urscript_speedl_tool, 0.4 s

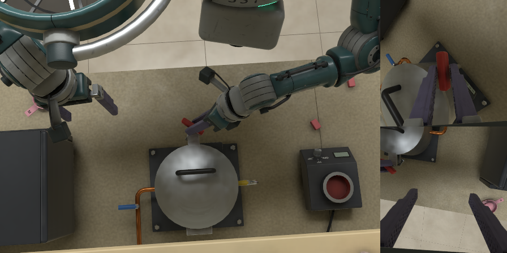R -188 742 152, 12 99 -10, -99 11 -11, 80. L 10 912 154, -51 85 -14, 50 42 76, 20. Camera 1083, 0 99 17, 100 0 0

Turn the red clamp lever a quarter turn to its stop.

speedl(in_tool([0.000, 0.000, 0.000, 0.00, 0.00, 0.00]), a=5) # right
rq_move(0) # right
speedl(in_tool([0.001, -0.002, -0.001, -0.02, 0.00, -1.33]), a=5) # left
rq_move(224) # left
